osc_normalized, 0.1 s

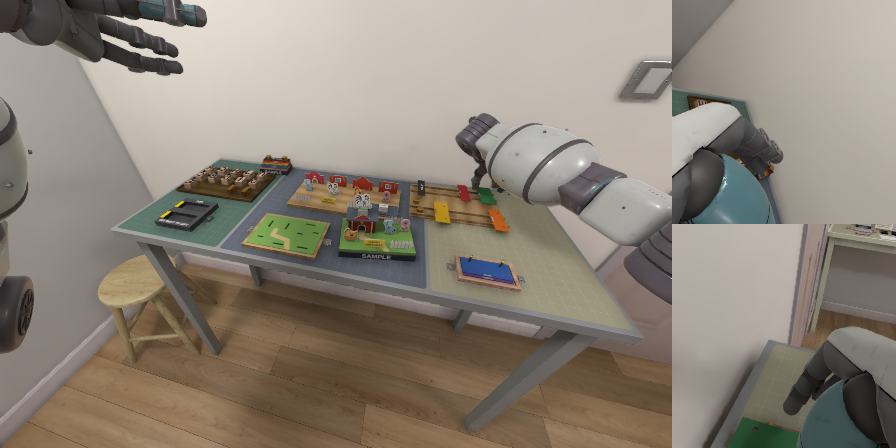R 1032 -390 49, 42 -5 -91, -13 -99 -1, 35, tips 21 19 153, 21 96 154, 9 54 92. L 657 300 446, 76 -62 -21, -54 -77 33, 119, tips 21 14 152, 30 -130 154, 6 -130 154. Base. Camera 250 12 454, 78 11 -62, 14 -99 0

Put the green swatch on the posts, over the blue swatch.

[-0.004, -0.001, -0.021, -0.005, -0.001, -0.001, 0.41, 0.000, 0.000, 0.000, 0.000, 0.000, 0.000, 0.000, 0.000, 0.000, 0.000, 0.000, 0.000, 0.000, 0.000, 0.000, -1.00, 0.000, 0.000, 0.000, 0.000, 0.000, 0.000, 0.000, 0.000, 0.000, 0.000, 0.000, 0.000]
